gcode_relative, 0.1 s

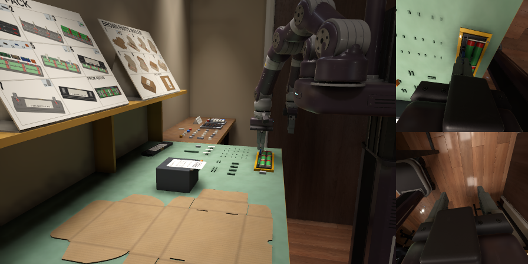R 114 -643 54, 0 -1 -100, 2 -100 1, 72. L 258 -247 52, 0 0 -100, -100 1 0, 5. Base. Camera 226 1053 384, 23 -95 -21, -97 -23 1

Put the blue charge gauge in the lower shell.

T2 G91 G1 X-0.7 Y-0.7 Z-2.0 A0.0 B0.0 C0.0 S0.0
